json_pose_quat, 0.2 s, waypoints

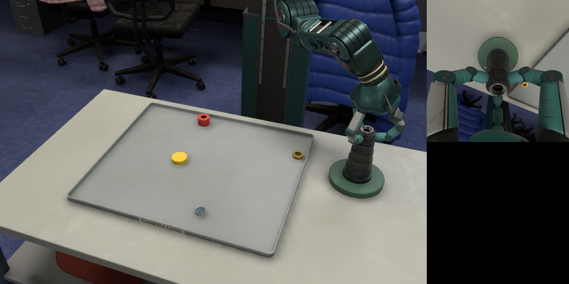R 465 337 130, -1 -1 -100, 0 -100 1, 34, tips 0 -25 135, 22 13 135, -22 13 136. Base. Camera 1368 308 755, -75 -28 -60, -34 94 -1
{"arm": {"position": [0.465, 0.337, 0.130], "rotation": [0.003, 1.000, -0.002, -0.006], "gripper": 0.034, "thumb": [0.000, -0.025, 0.135], "index": [0.022, 0.013, 0.135], "middle": [-0.022, 0.013, 0.136]}, "base": [0.000, 0.000, 0.000]}

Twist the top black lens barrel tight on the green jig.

{"arm": {"position": [0.463, 0.338, 0.131], "rotation": [0.001, 0.972, -0.236, 0.000], "gripper": 0.020, "index": [0.021, 0.012, 0.134], "middle": [-0.021, 0.012, 0.135]}}
